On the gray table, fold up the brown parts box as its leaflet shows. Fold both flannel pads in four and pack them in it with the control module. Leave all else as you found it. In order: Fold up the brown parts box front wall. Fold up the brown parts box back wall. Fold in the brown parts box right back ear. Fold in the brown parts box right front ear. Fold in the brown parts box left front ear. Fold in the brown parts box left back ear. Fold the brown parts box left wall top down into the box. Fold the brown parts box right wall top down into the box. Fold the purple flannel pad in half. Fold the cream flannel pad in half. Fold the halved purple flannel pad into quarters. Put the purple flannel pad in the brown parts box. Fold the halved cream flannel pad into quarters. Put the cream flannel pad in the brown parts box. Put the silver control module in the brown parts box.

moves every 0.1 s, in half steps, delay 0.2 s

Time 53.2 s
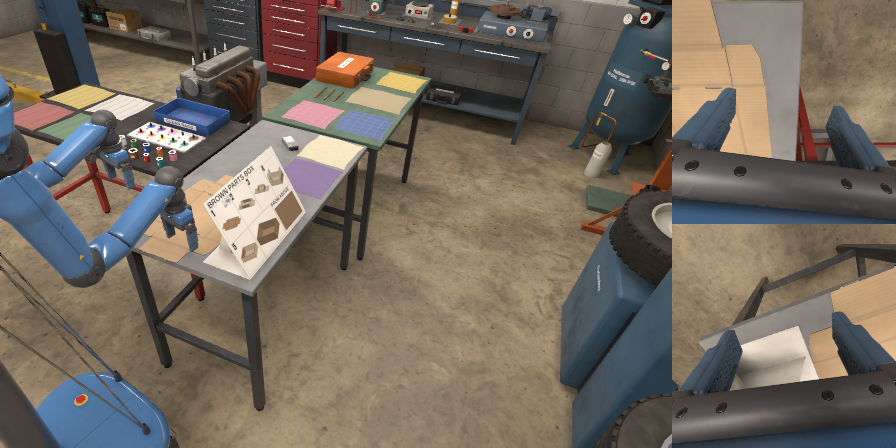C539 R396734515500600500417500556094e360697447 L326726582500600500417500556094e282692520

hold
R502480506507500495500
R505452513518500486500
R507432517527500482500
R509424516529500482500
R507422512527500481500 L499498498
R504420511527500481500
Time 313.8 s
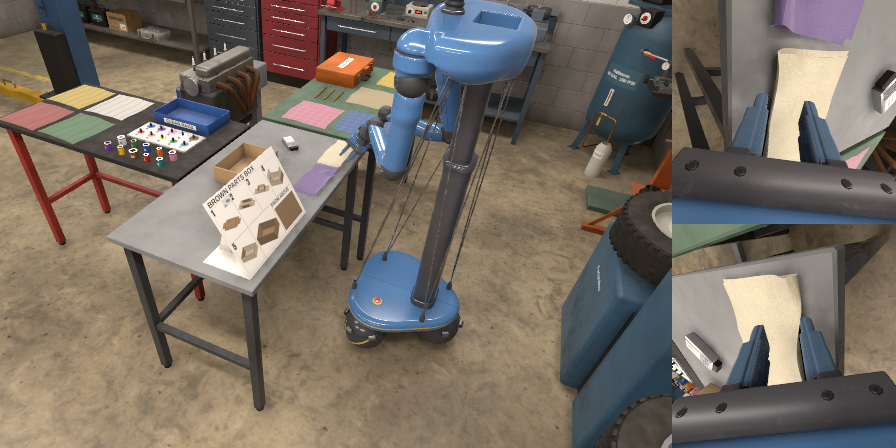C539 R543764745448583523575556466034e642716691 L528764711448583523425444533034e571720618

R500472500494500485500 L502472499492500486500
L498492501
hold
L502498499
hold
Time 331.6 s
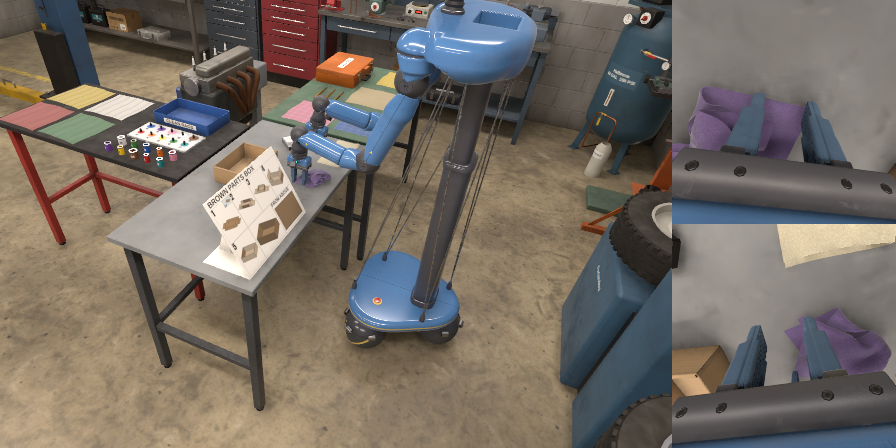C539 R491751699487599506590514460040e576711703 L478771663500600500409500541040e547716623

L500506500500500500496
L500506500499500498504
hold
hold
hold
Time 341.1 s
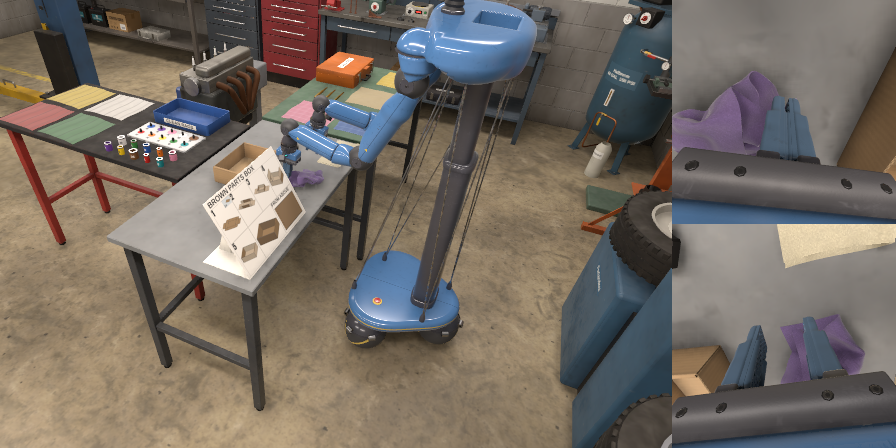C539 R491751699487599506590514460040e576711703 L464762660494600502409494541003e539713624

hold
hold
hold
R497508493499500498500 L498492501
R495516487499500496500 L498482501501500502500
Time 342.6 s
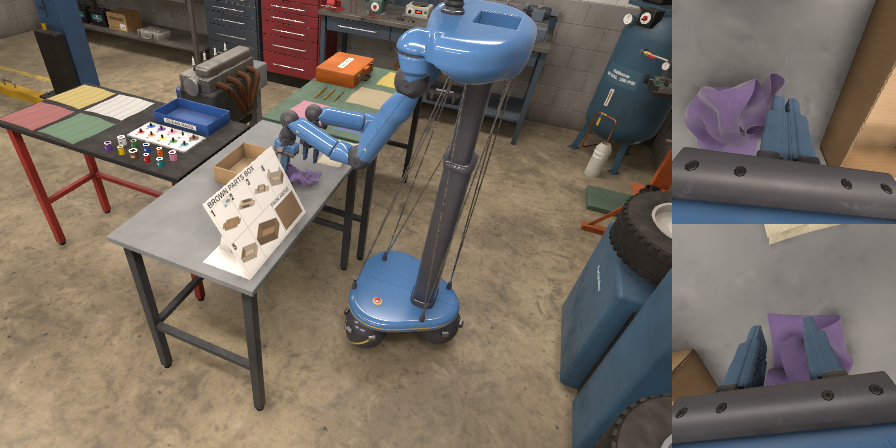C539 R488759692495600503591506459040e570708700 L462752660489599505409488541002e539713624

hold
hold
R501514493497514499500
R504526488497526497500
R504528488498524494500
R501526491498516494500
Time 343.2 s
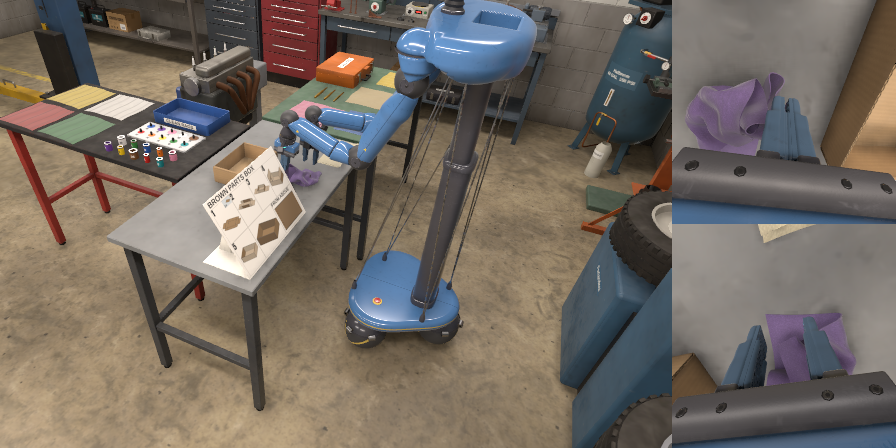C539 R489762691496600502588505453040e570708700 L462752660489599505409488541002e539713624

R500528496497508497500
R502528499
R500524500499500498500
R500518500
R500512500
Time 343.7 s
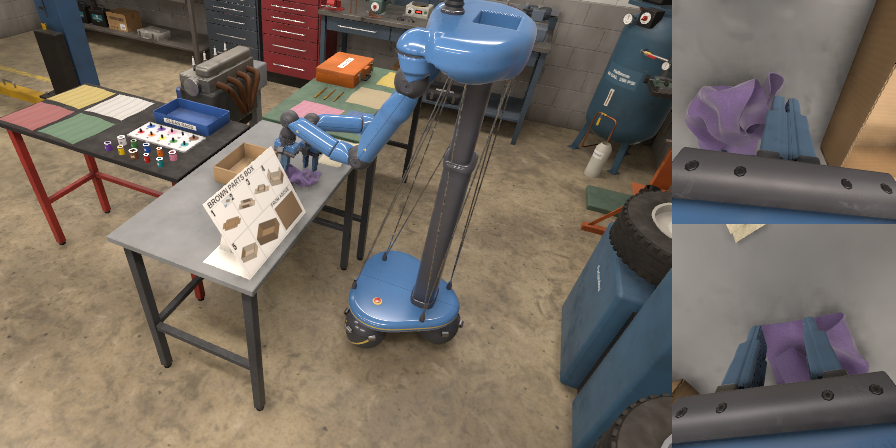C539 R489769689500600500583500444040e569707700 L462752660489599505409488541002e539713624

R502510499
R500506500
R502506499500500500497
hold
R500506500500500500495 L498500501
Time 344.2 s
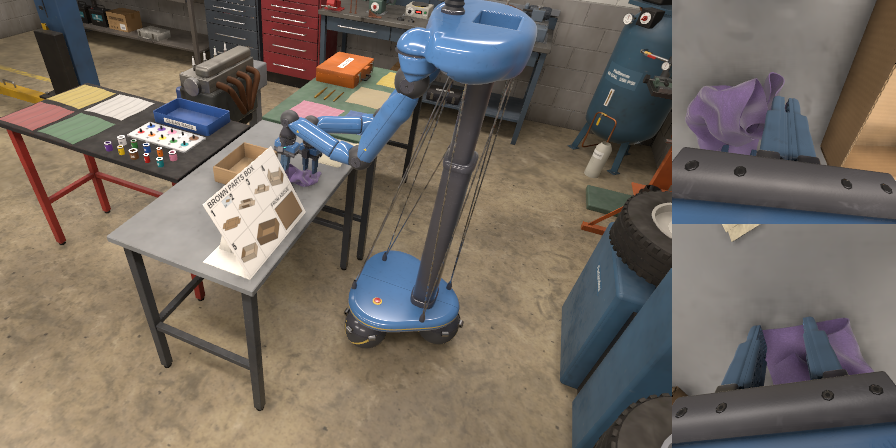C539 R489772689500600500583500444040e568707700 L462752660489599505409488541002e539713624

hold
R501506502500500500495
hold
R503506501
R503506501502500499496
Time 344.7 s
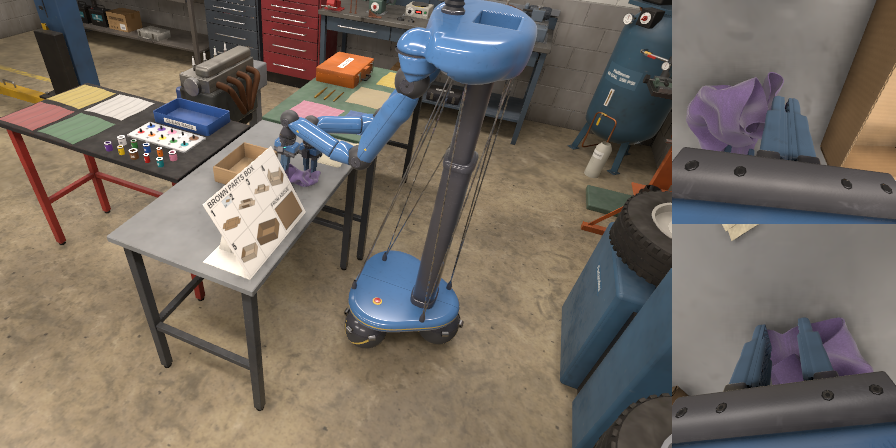C539 R489772689500600500583500444030e568707700 L462752660489599505409488541002e539713624

hold
hold
R503506501500500500496
hold
hold
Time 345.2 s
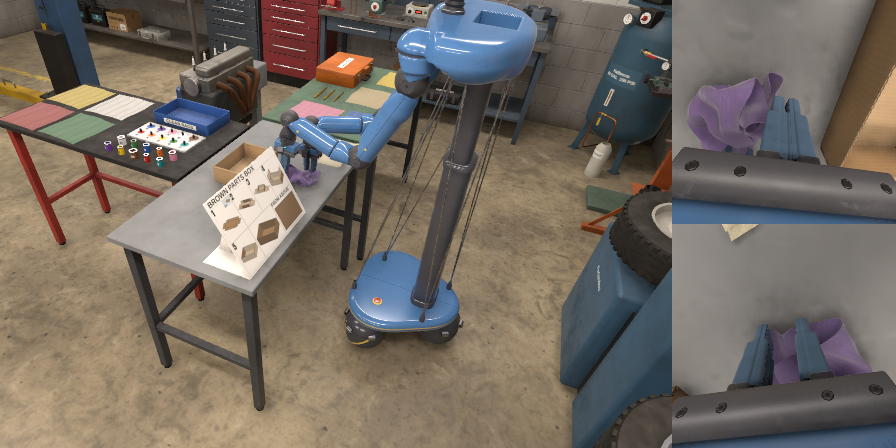C539 R489772689500600500583500444023e568707700 L462752660489599505409488541002e539713624

R501506502500500500495
hold
hold
R503506501502500499496
hold
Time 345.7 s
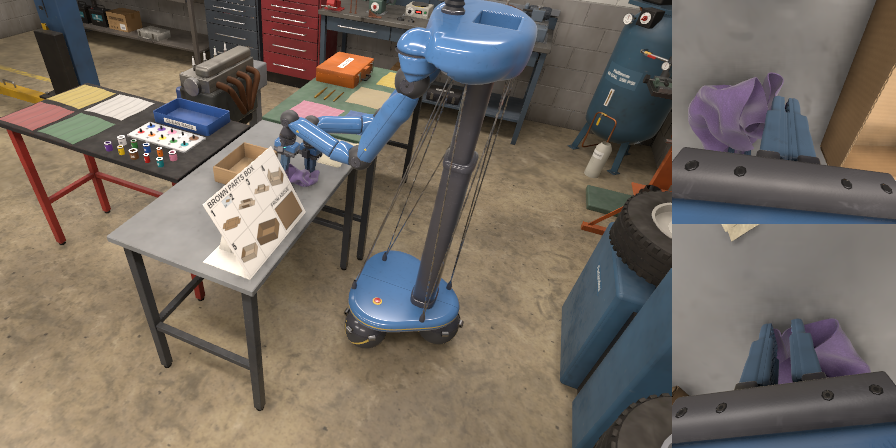C539 R489772689500600500583500444018e568707700 L462752660489599505409488541002e539713624

hold
R502506499499500498493
R502506499499500498493
R501506502500500500495
hold
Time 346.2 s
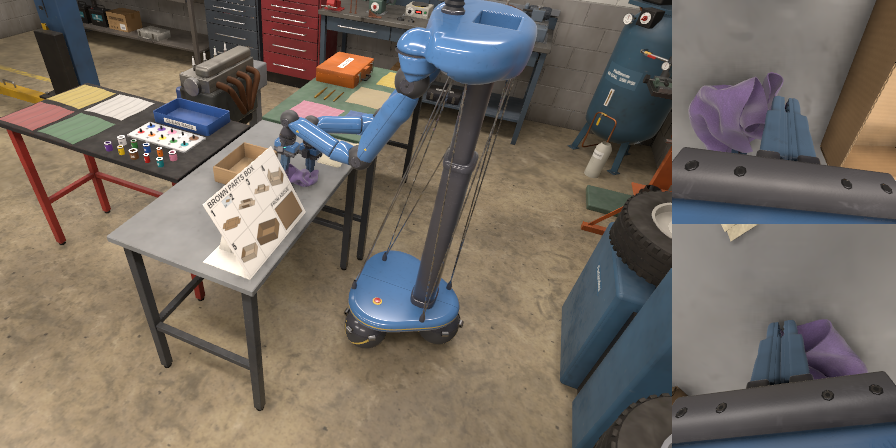C539 R489772689500600500583500444004e568707700 L462752660489599505409488541002e539713624

hold
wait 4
R503502501
R503496501
R500492500
R500488500
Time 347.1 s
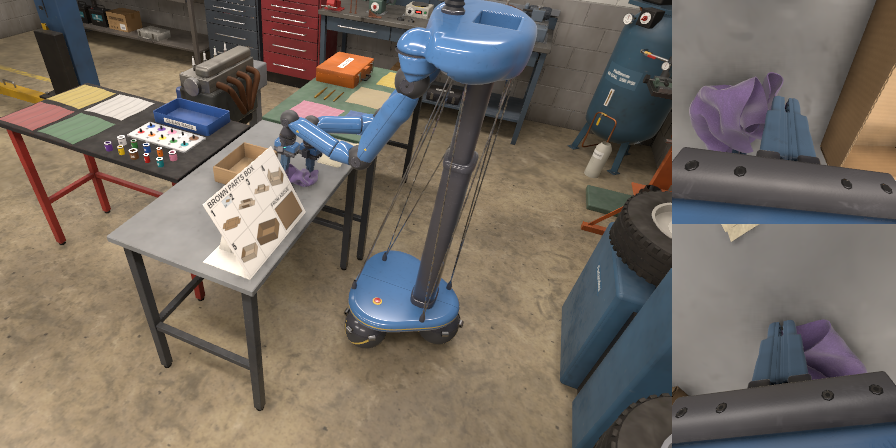C539 R489772689500600500583500444003e568707700 L462752660489599505409488541002e539713624

R500484500
R500482500
R494476507501496504500
R489468515505492507500
R484460524505488507500
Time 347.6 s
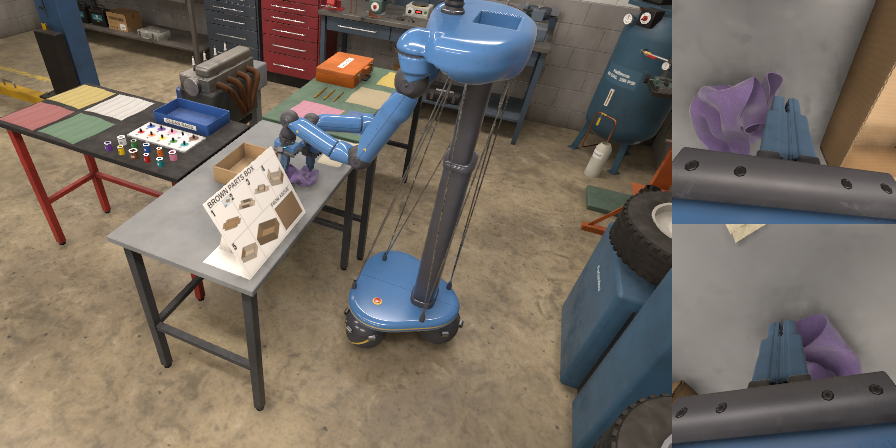C539 R489768689500600500583500444003e568707700 L462752660489599505409488541002e539713624

R479456528505486507500
R476454531506486509500
R475458529504488509500
R484474519
R496492506503498501500
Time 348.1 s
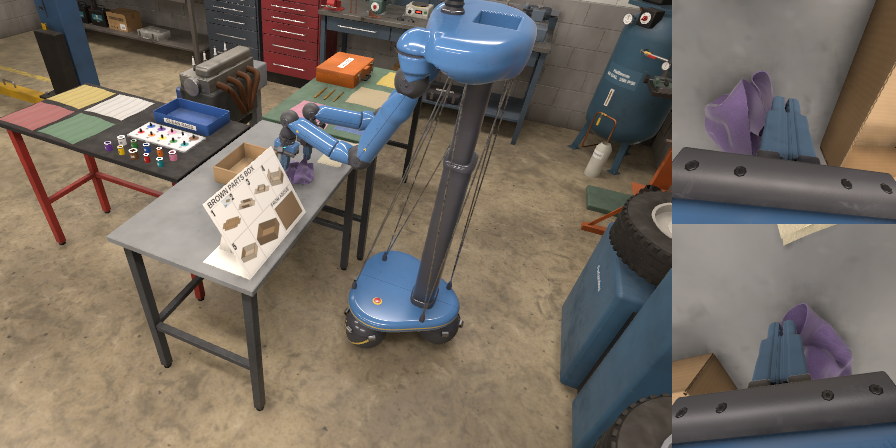C539 R484758696493600504588508453003e567707701 L462752660489599505409488541002e539713624

R500500500502498499500
hold
hold
hold
hold
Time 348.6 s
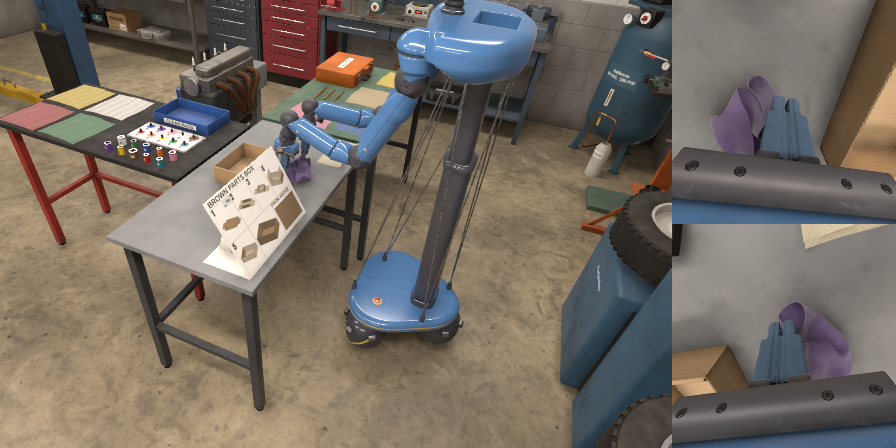C539 R482754698491599505589510456003e566706702 L462752660489599505409488541002e539713624

hold
R496478512502498506500 L494480502501500504500
R493456525504498509500 L489460504503500507500
R493448531504498509500 L487452505504500509500
R493448531506496509500 L488454507504500509500
R491448532506496509500 L488456507504500509500
R490450530506498509500 L487456505503500507500
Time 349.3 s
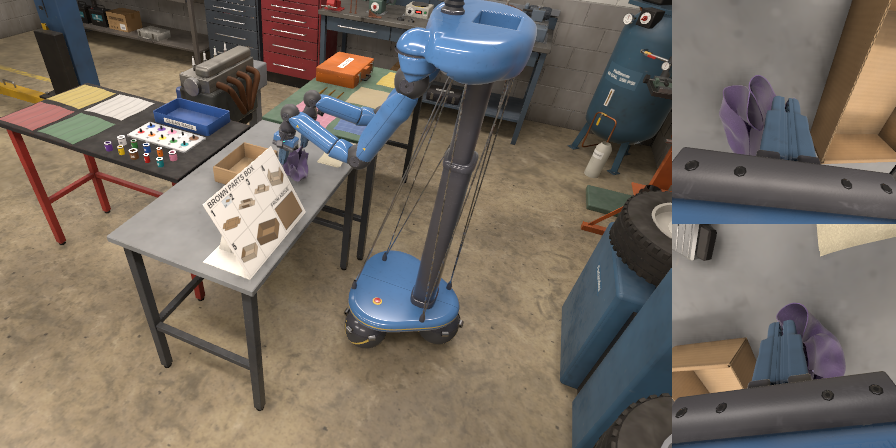C539 R481747702485599507589516458003e567706703 L460745661485599506410483540002e538712624

R484452526504498509500 L483456507506500509500
R482452525504500509500 L480456508506500509500
R481452523504500511500 L478454509504500509500
R481454523506500510500 L478454509504500509500
R483454522506500509500 L476454510504500511500
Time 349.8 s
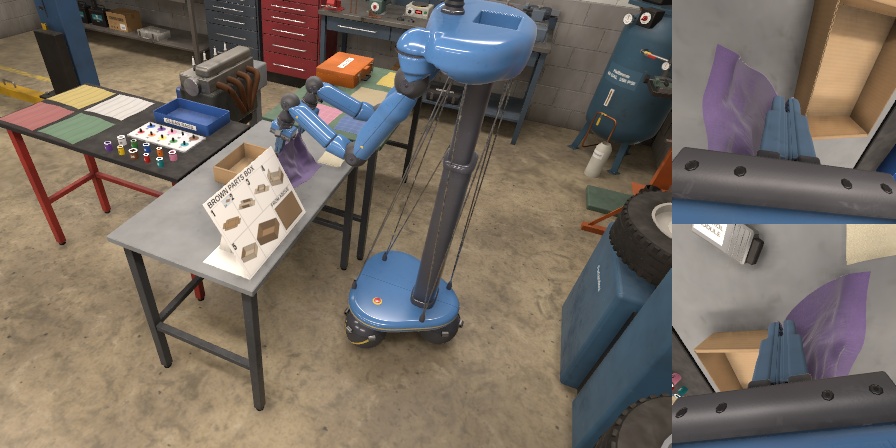C539 R476732711476596511588527461003e565705705 L455731663476596511412474539002e535711626

R482452520504500509500 L476454510504500511500
R481450518504500509500 L478452509504500509500
R483450516504500509500 L480450508504500509500
R481450512504500509500 L480450508504500509500
R483454511504500509500 L481452507503500507500
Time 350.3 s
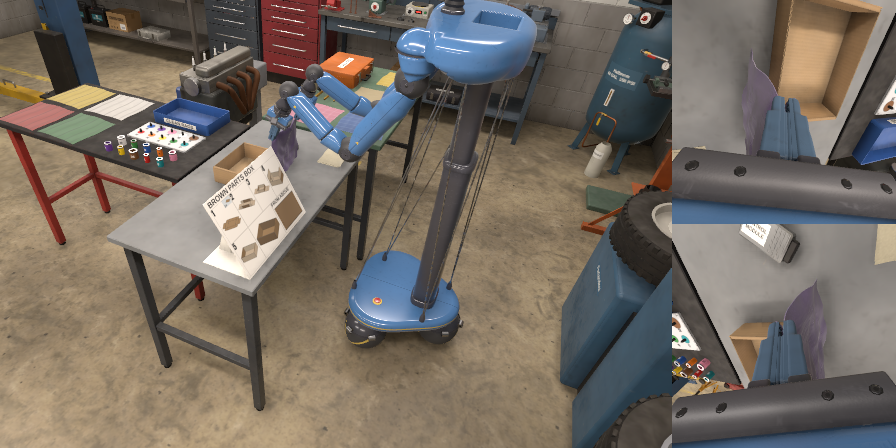C539 R471718717467593515585536462003e561702707 L449718666467593514415464538002e529707628

R490472506 L489470504
R496490501 L498490501501500502500
hold
hold
hold
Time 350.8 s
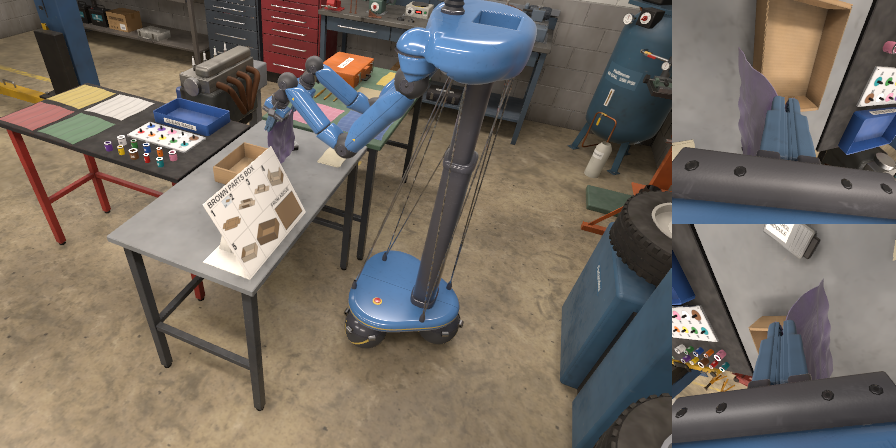C539 R468711718463591517583541463003e558700707 L446710667463592516416460537002e525704630

L500500500
hold
hold
hold
hold
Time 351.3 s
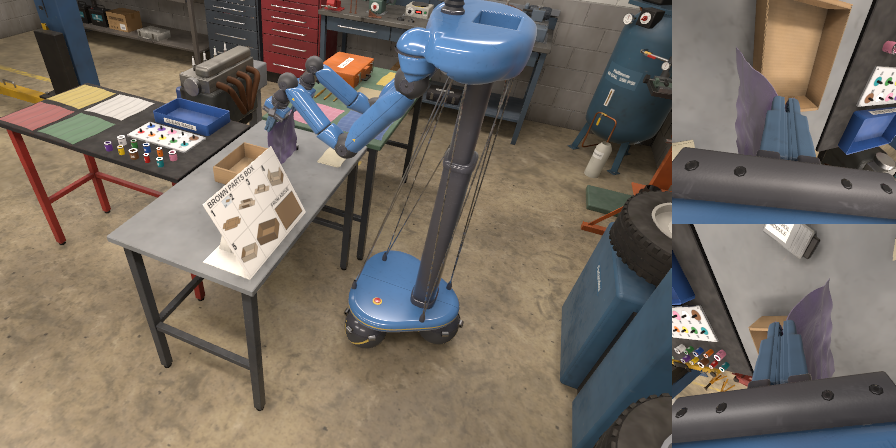C539 R468711718463591517583541463003e558700707 L446711667463591516417460537002e525704630

hold
hold
hold
hold
hold
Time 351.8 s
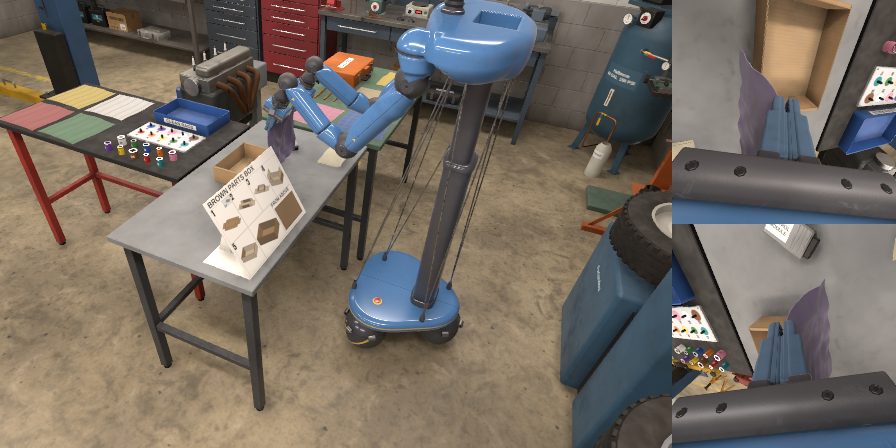C539 R468711718463591517583541463003e558700707 L446711667463591516417460537002e525704630

hold
hold
hold
hold
hold
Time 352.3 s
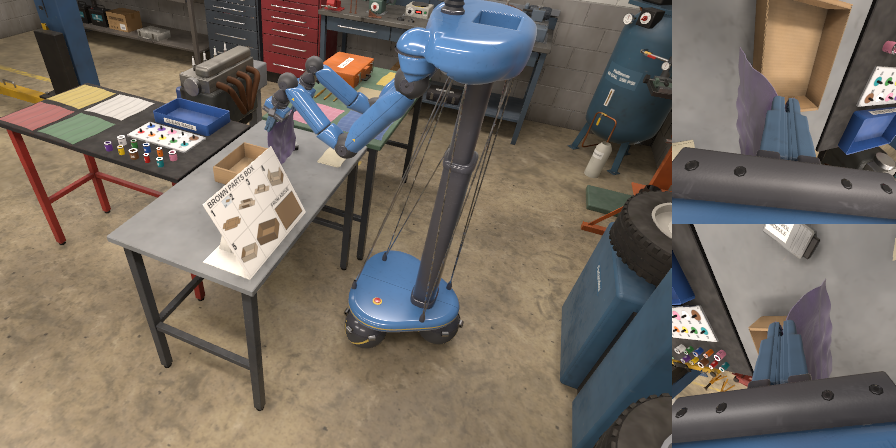C539 R468711718463591517583541463003e558700707 L446711667463591516417460537002e525704630

hold
hold
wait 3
R498516501 L497516499
R494532502 L496532500
R496538501 L496540500
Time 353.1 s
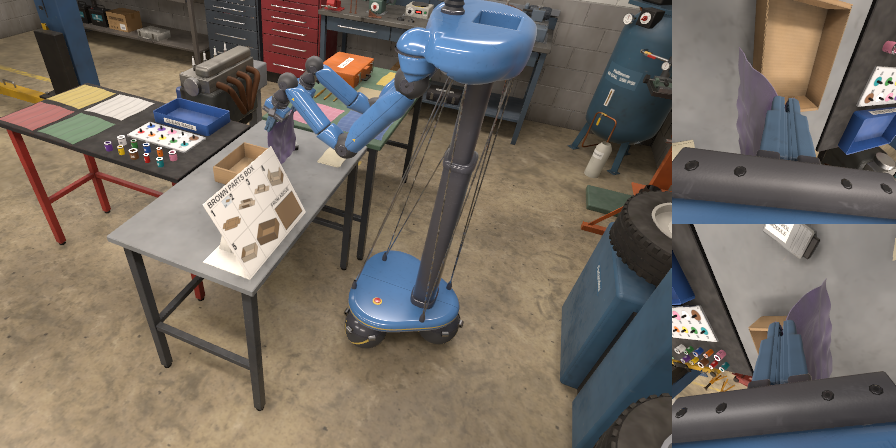C539 R468711718463591517583541463003e558700707 L446711667463591516417460537002e525704630

R498538501 L498538501
R507536497501500502500 L507536497501500504500
R519534493501500504500 L517534493
R527532487 L528534489
R536536483501500502500 L537536485501500502500
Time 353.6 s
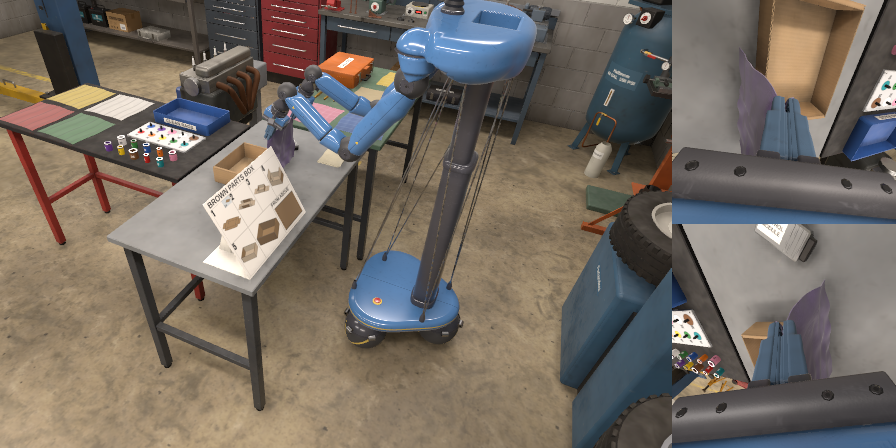C539 R468721719463591517583541463003e562703707 L445721667462591516417459537002e530708628

R540538482501500502500 L540538482501500504500
R540542482501500504500 L540540482501500504500
R540542482501500504500 L540542482501500504500
R543542483501500504500 L542542481501500504500
R543542483501500504500 L542542481501500504500
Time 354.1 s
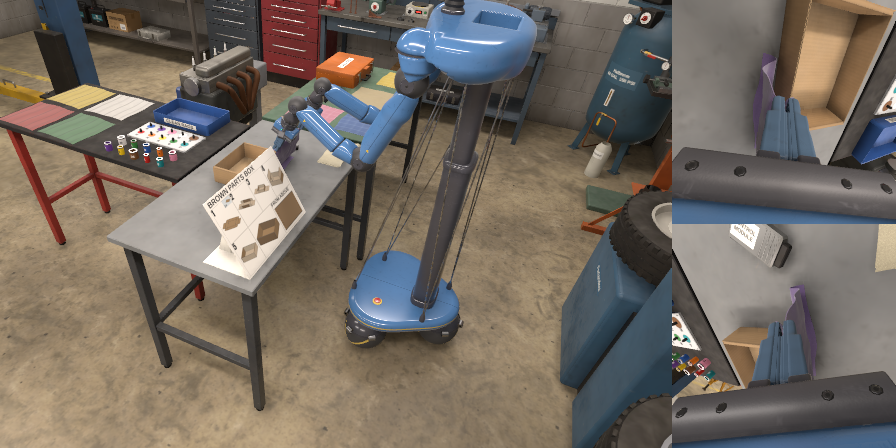C539 R477731714460590518582544463003e574711705 L455731663460590517418456537002e543715622

R542542481501500504500 L541542484501500504500
R538540482502500506500 L541540484503500503500
R537538485502500506500 L536536483504500505500
R533534485501500504500 L531532485502500506500
R523526488501500504500 L526526490
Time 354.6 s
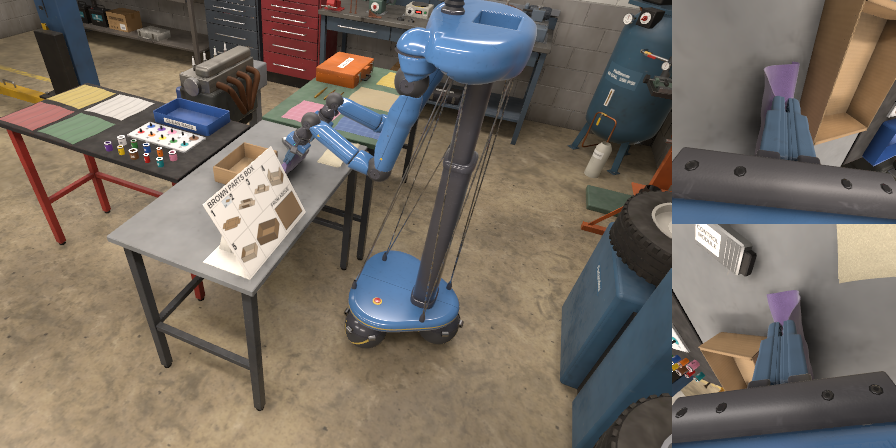C539 R489743709456588519580548464003e590717704 L466743658457588519419453536002e559720614

R513514495 L515516494501500502500
hold
R500500500
hold
hold
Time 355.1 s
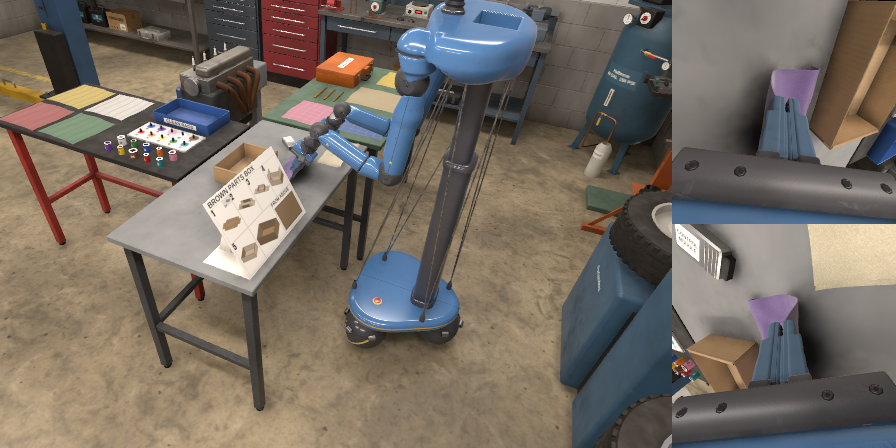C539 R494749707454587520579550465003e597719704 L471749655454587520421450535002e567721610

hold
hold
hold
R512500493 L514500492
R526502483 L527502482
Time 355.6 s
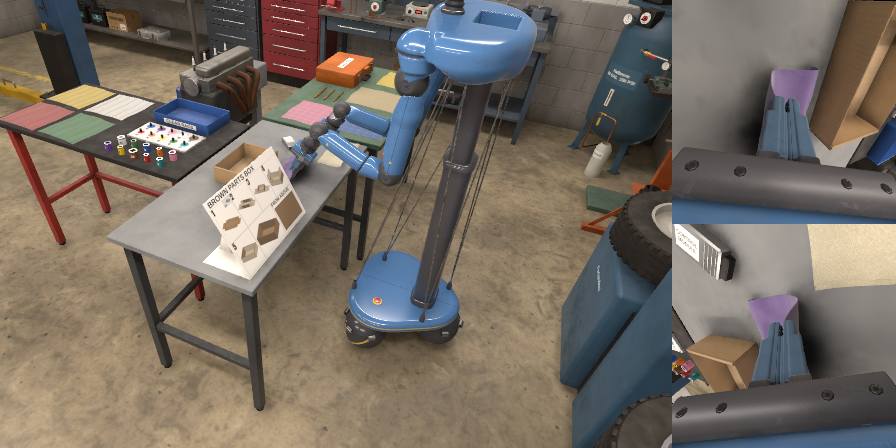C539 R494749707454587520579550465003e597719704 L471749655454587520421450535002e567721610

R537502479 L536502477
R540502477 L539502478
R538504476 L539504478
R535504480 L535504480
R527504487 L524504486
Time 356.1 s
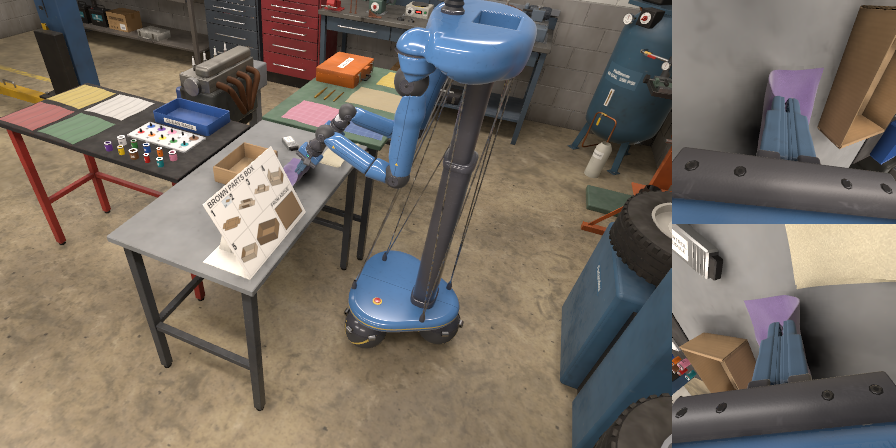C539 R500749703454587520579550465003e604720704 L477749652455587520421450535002e575721607

R518502491 L516504491
R509502496 L509502496
hold
hold
hold
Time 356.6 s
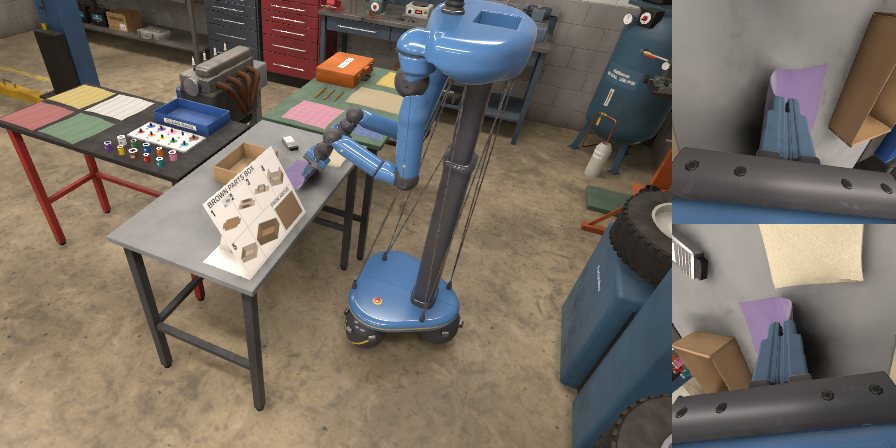C539 R508750699454587520579550465003e609721705 L485750647454587520421450535002e582720604

hold
R485504506 L487504505
R470510512 L472510511
R459516516 L461514516498500501500
R454520519 L455520518
R450522520 L455524518496498501500
R451526518 L457526515
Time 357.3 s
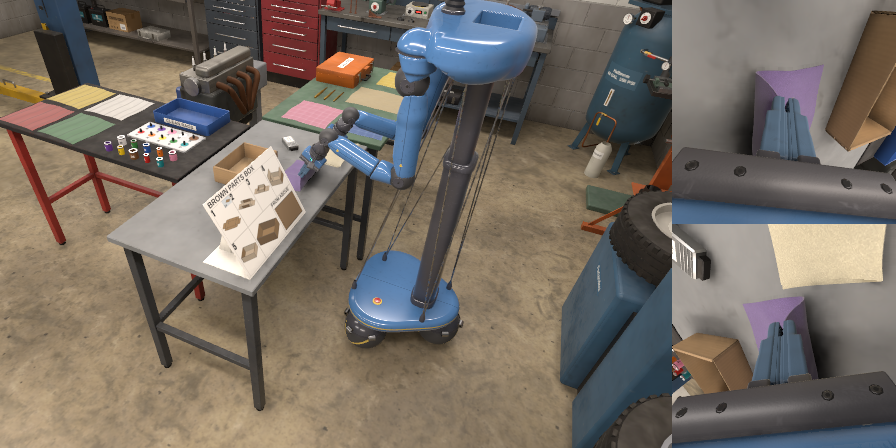C539 R502752701455587520579550465003e605720704 L480752650454587520421450536002e577721606

R455530516 L461528516497500503500
R458532515 L464530512495500504500
R460532514 L470532510495498504500
R466530512 L475532508496498501500
R479528506499500498500 L483530505497498497500
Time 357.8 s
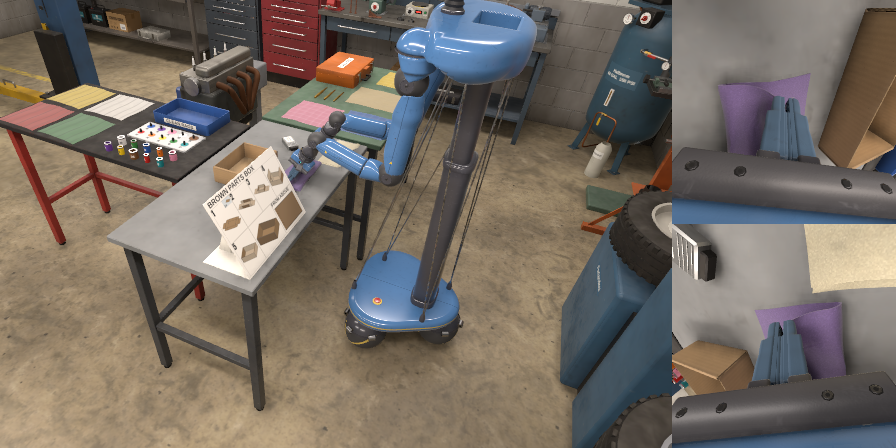C539 R489760706455587520579550465003e594718704 L468760654453587516421450537002e567721610

R491526504497500493500 L491526504495500493500
R500522500494500485500 L498520501492500486500
R502516499492500480500 L502516499492500480500
R502508499494500485500 L502508499494500485500
hold
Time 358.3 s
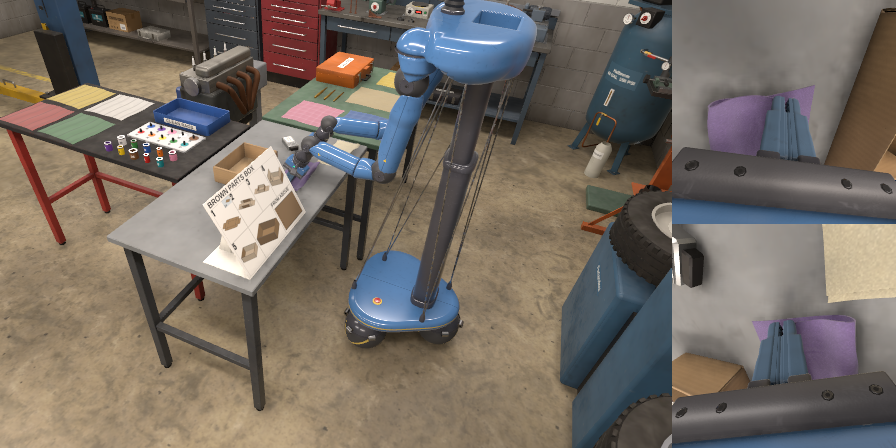C539 R484768708460590518582544463003e587716704 L464768655457590511419457538002e560720614

hold
hold
hold
R500500500
L500502500
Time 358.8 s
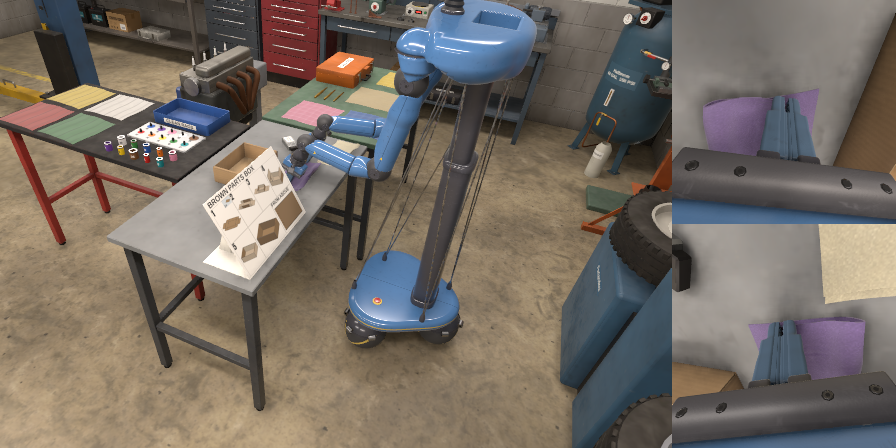C539 R484769708466593516585537462003e584715704 L464769655463593509416463539002e557719615

hold
hold
hold
R500500500495500487500 L500500500496498489500
R500502500488500475500 L500502500490498476500
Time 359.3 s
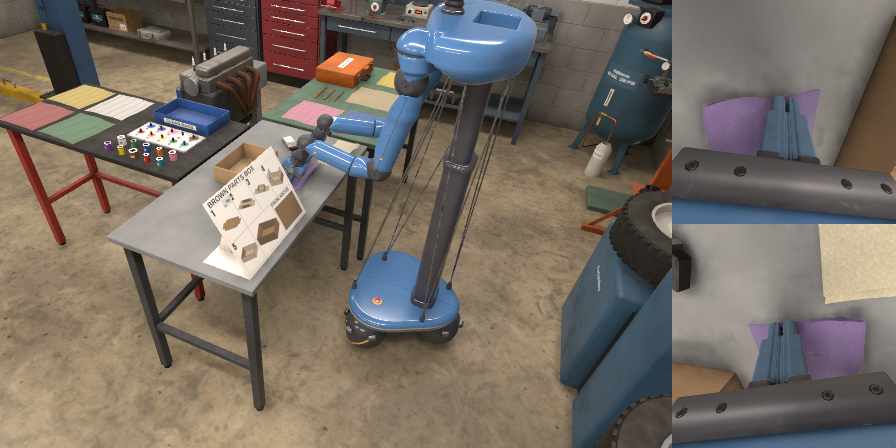C539 R484770708466593516585538462003e584715704 L464770655463593509416463539002e557719615

R498504501486500471500 L498502501488500470500
R498504501488500470510 L498504501485500469510
R498502501488500470505 L498502501485498469505
R500500500486500471513 L498500501489498472513
R496500501488500477500 L494500502490500476500
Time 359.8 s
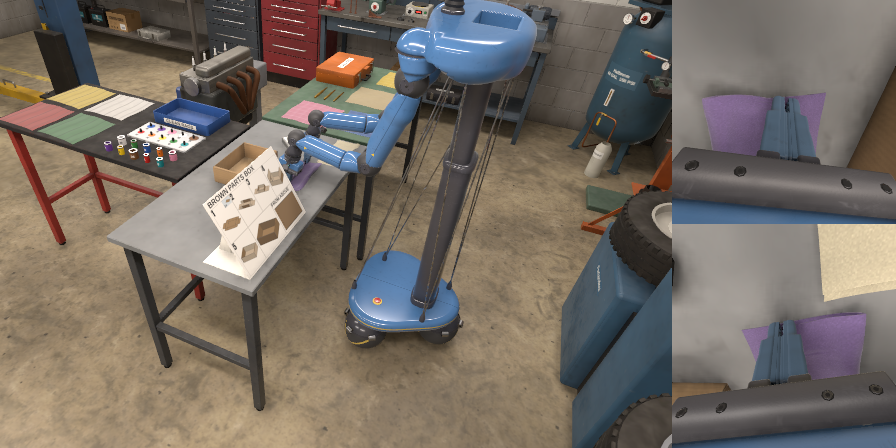C539 R484770708485599507590516460003e572710705 L464770655483598500410484541002e546716621

R491498504493500481526 L491498504491500482523
R487498505496500489500 L487498505494500490500
R486498508498500494533 L488500507498500494535
R486498508 L488498507
R485496506500500500510 L487496505500500500516
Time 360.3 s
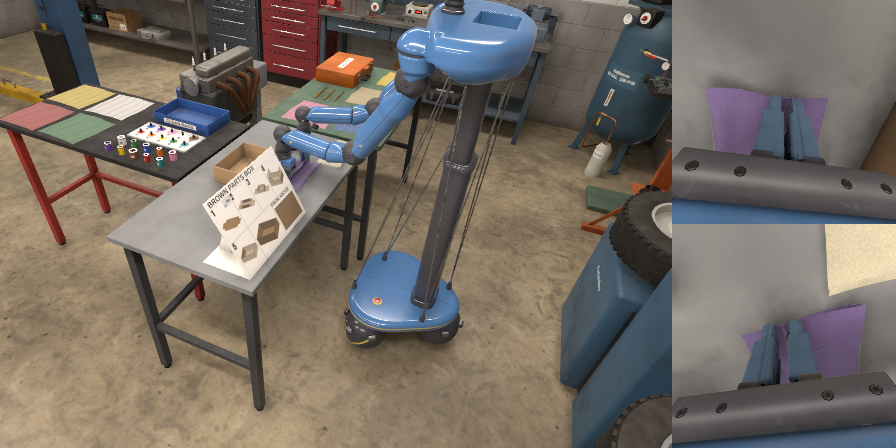C539 R482770709505600498591494459022e558700708 L462770656502600491409506541016e532709627

R489496504 L487496505
R489496504 L489498504
L493498503
R496498501
hold
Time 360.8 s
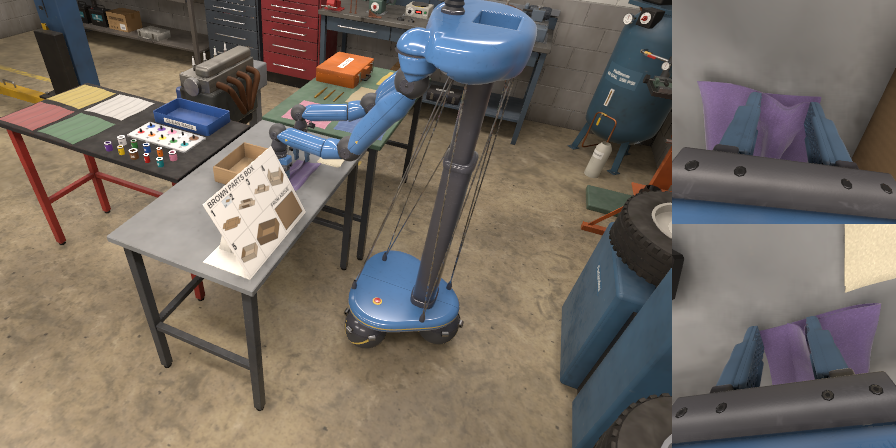C539 R478770710507600498591493459046e552695709 L458770658504599491409507541046e528706629

L500498500
R502500499
hold
hold
hold
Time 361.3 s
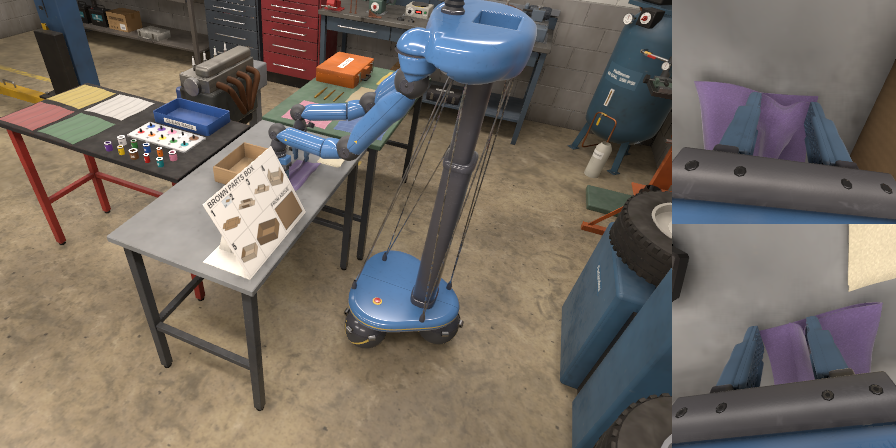C539 R478770711506600498591493459046e552694709 L458770658503599491409507541046e528706629

hold
R507498495501500502488 L502500499503500501500
R513498490501500504474 L502500499505500502500
R515500490502500506500 L502498499507500501500
R514498492502500506463 L500498500507500501500
R515500494502500506500 L500500500505500502500
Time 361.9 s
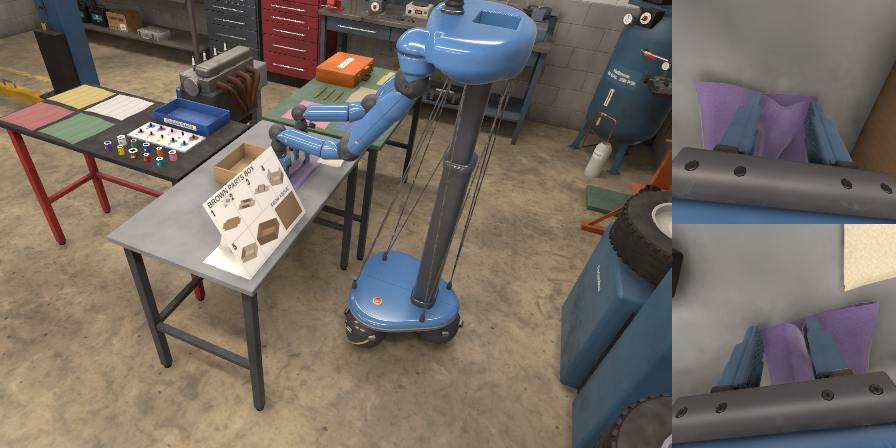C539 R478770710505600498591494459046e555697708 L458770658503600492409506541046e529707628

R513500495502500506500 L500502500505500502500
R507502497 L500502500505500502500
R502504499 L500502500505500502500
R500506500 L500504500
R500506500 L500506500
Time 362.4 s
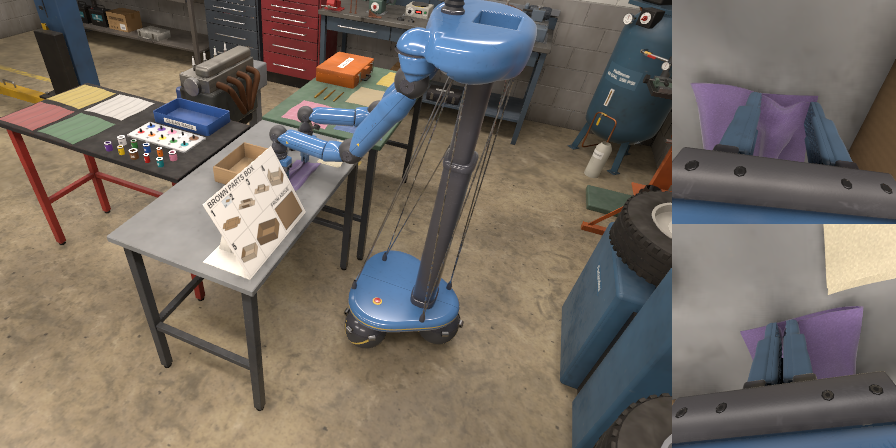C539 R482770708500600500591500459008e562703707 L458770658501600498409502541046e530708627

R500506500 L500506500
R500506500 L500506500
R500506500
L500506500
hold
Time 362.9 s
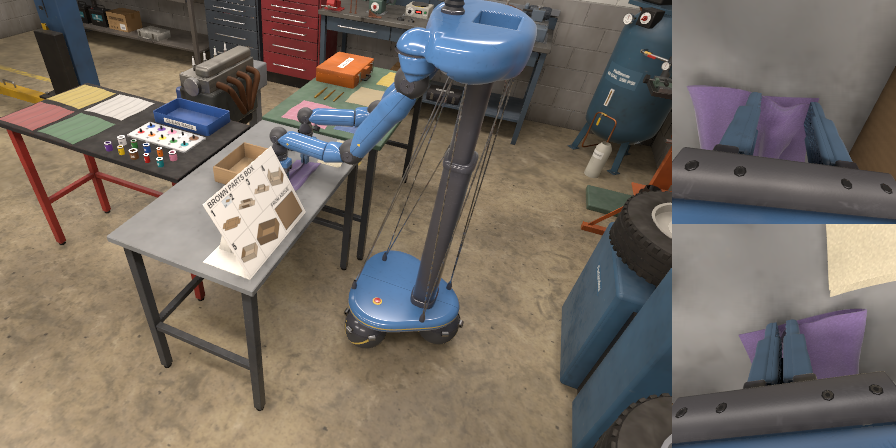C539 R482771708500600500591500459008e561702707 L458771658500600499409501541046e531708626

R500506500
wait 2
R498506501500500500505
R496504501500500500510
R494504502
R494506502500500500507
R494504502
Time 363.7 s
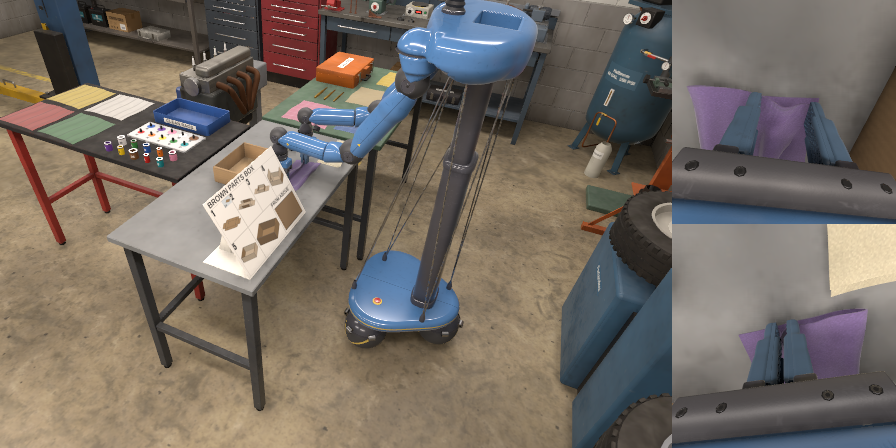C539 R482771708500600500591500459015e561702707 L458771658500600500409500541046e530708626

R495504504502500499505
R495506504
R494504502500500500505 L500506500500500500504
R494504502 L498506501
R494506502499500498505 L496506501500500500508
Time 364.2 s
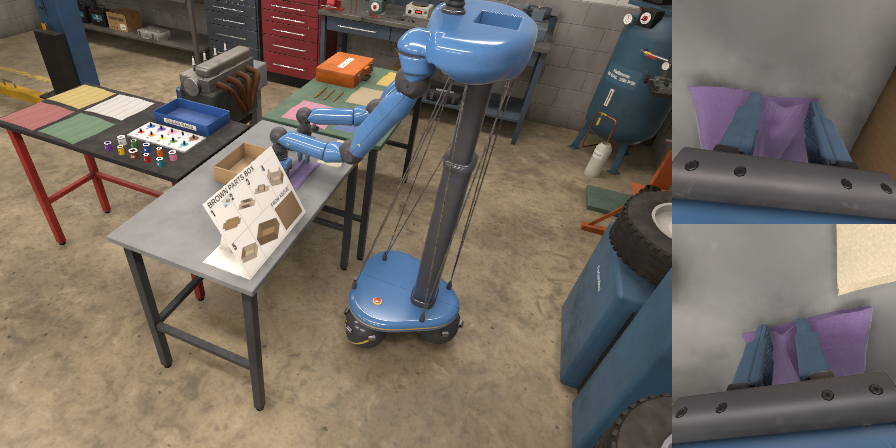C539 R480771709500600501591501460027e559701707 L458771658500600500409500541046e530708626

R495504504 L494506502
R495504504500502500505
R495506504 L498504501
R496504501
hold
